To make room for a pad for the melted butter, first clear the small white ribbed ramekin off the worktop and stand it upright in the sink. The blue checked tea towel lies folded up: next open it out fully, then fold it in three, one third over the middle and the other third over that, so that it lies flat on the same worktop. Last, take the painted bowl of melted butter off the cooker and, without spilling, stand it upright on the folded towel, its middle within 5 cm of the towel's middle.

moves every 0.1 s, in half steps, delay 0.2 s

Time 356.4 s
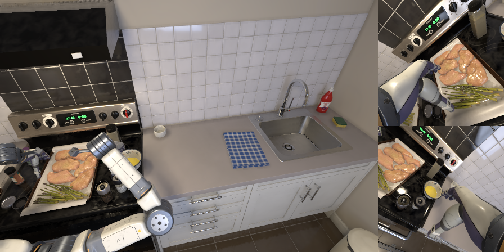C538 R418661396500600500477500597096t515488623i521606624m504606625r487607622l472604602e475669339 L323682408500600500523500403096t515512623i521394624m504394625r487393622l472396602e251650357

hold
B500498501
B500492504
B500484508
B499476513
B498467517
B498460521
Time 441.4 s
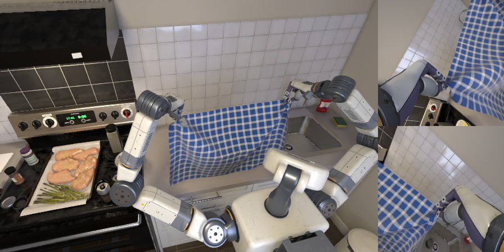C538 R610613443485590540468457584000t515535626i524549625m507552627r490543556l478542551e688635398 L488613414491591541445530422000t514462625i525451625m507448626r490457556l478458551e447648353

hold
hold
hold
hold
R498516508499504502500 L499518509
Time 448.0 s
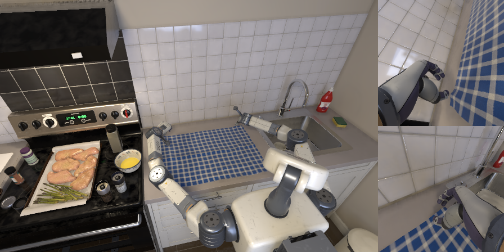C538 R593723548467585542569491572036t515521625i524572626m507573625r490540566l478540559e644677445 L457723519488583554438536430036t515479624i524428625m507428625r490460566l478461559e466694399

R556460489493490484500 L498440461483490490500
R559458480490486475500e543464484 L521428447476484485500
R559462473488482474500l500499500e545466483 L554436435474480484500
R555472471489482477500e546472482 L582454428478480486500
R546486474490482482500e545484480 L606478431483484490500
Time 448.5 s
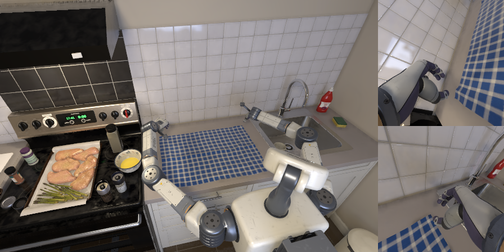C538 R607714544477591534560486578036t515521625i524572626m507573625r490540566l479539559e654671441 L459709508490591540448530420036t515479624i524428625m507428625r490460566l478461559e457685391

R537494478492482486500e538486484 L619492437487486490500
R531498479493482489500e534490486 L623500441487488490500
R532498478493484489500e535494484 L624500440489488491500
R533498476493484489500 L623498437489488491500
R533498476493484489500 L624500435489488491500
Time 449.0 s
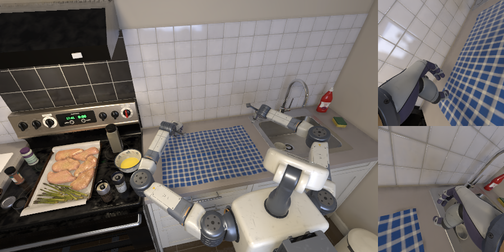C538 R617712538485596525546485588036t515521625i524572626m507573625r490540566l479539559e664668437 L487706491493596528461523411036t515479624i524428625m507428625r490460566l478461559e450679381

R532498478491484488500 L622500439488488493500e515478518
R532498478491484488500 L623500441488488493500e521476527
R534498479493484489500 L623498441489486491500e527476533
R532500478493484489500 L620500438489486491500
R532498478493484489500 L620500438490488494500
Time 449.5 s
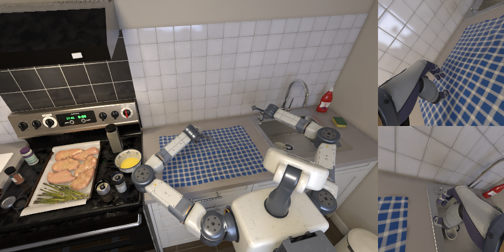C538 R625711532491598517533487594036t515521625i524572626m507573625r490540566l479539559e671667434 L515706476496598520472518406036t515479624i524428625m507428625r490460566l478461559e452675384

R531498477493484489500 L619500439490488494500
R529498480495484490500 L608500446490488494500
R525500482494486491500 L594500454491490495500e555474545
R519500488494490494500 L570500466493492496500
R512498491496494495500 L546500474495496497500
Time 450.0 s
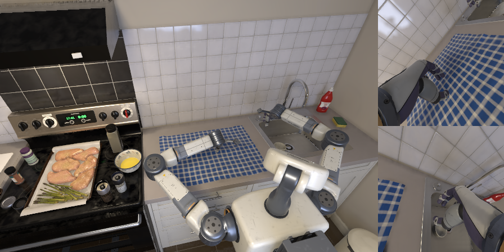C538 R634711526499599510517490598036t515521625i524572626m507573625r490540566l479539559e679667429 L546706460500599511484511402036t515479624i524428625m507428625r490460566l478461559e465669397

L523500486497498498500
R501500498 L508500495
hold
hold
hold
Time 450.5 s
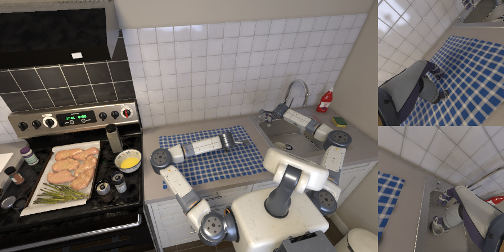C538 R636711525501600509514491599036t515521625i524572626m507573625r490540566l479539559e680667428 L553706457501600509486509401036t515479624i524428625m507428625r490460566l478461559e470667401

B500497503
B499488512
B499473526
B499458540
B497447550
B494441556
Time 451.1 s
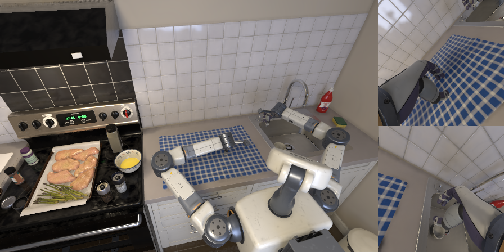C538 R632710528501600509509491599036t515521625i524572626m507573625r490540566l479539559e681667432 L553706456501600509491509401036t515479624i524428625m507428625r490460566l478461559e472667398

B491439558
B490442556
B489451549
B490463538
B493477524
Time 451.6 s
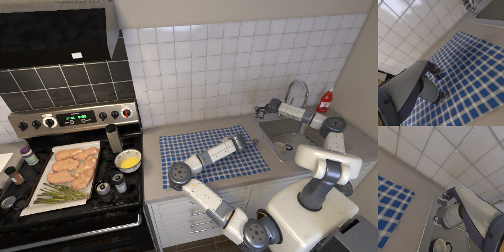C538 R623711541499600508488491599036t515521625i524572626m507573625r490540566l479539559e690667459 L560706453499600509513509401036t515479624i524428625m507428625r490460566l478461559e494667377

hold
hold
hold
hold
hold
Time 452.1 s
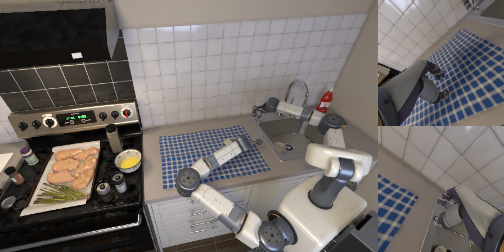C538 R620711542499600509483491598036t515521625i524572626m507573625r490540566l479539559e691667463 L561706451498600509517509402036t515479624i524428625m507428625r490460566l478461559e499667373

hold
hold
hold
hold
hold
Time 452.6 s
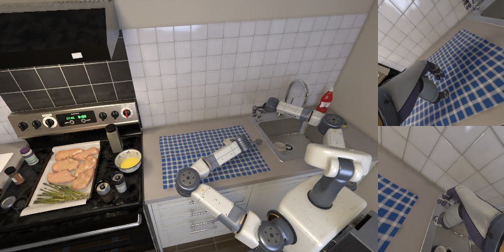C538 R620711542499600509483491598036t515521625i524572626m507573625r490540566l479539559e691667463 L561706452498600509517509402036t515479624i524428625m507428625r490460566l478461559e499667373

R500500500 L504500500
R495502501 L517504499
R486504503498500499500 L535508500498500499500
R477508507 L560512502
R470510507496498500500 L581516502496498500500
